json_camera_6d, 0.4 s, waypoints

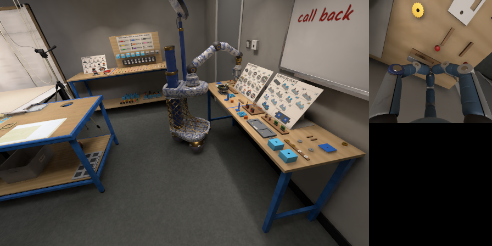R 642 -555 1902, 10 84 54, -18 -52 84, 6, tips 0 -10 133, 10 6 133, -11 6 133. Base. Camera 1392, -9 -84 -53
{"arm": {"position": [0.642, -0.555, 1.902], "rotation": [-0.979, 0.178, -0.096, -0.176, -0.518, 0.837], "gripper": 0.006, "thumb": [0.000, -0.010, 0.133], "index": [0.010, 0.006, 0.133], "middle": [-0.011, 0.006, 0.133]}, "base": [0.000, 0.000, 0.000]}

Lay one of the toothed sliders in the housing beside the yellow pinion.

{"arm": {"position": [0.556, -0.535, 1.826], "rotation": [-0.982, 0.166, -0.094, -0.168, -0.519, 0.838], "gripper": 0.000, "thumb": [0.000, -0.004, 0.128], "index": [0.001, 0.001, 0.126], "middle": [0.001, 0.000, 0.125]}, "base": [0.000, 0.000, 0.000]}
